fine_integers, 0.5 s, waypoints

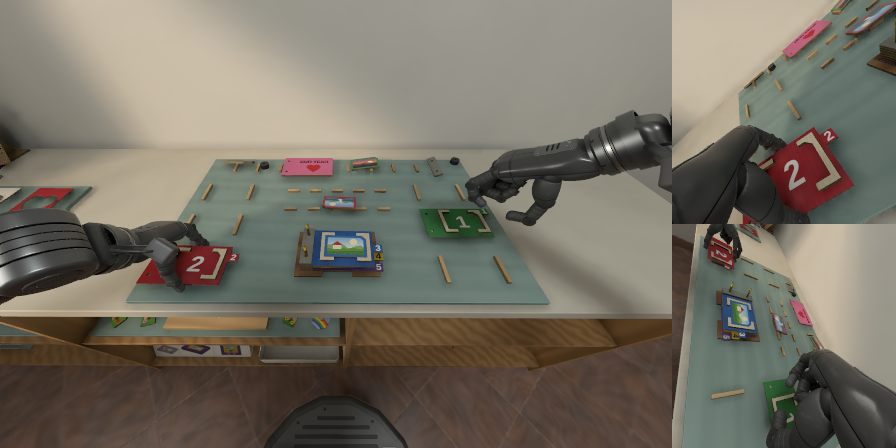R 455 -267 147, 0 0 -100, 64 77 0, 18, tips 17 24 106, 17 70 108, 6 43 74, -10 41 66, -22 39 59. L 426 292 33, 0 0 -100, -100 0 0, 86, tips 15 3 124, 23 -99 126, 6 -97 125, -10 -41 56, -22 -41 51. Base. Head 0 36. Camera 188 0 421, 66 0 -75, 0 -100 0
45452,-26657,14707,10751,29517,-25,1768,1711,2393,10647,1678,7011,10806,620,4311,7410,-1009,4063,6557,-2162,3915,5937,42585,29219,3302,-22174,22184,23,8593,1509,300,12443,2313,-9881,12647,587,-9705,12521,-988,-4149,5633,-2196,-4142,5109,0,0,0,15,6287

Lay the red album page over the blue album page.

45458,-26661,14702,10750,29517,-20,1826,1645,2314,10658,1646,7012,10797,621,4312,7421,-1010,4065,6508,-2137,3921,5935,43517,22166,7079,-22166,22191,18,7097,1511,-1219,12554,2307,-9691,12714,591,-8795,12517,-988,-4349,5533,-2166,-4154,5067,-3,-18,2,15,6284
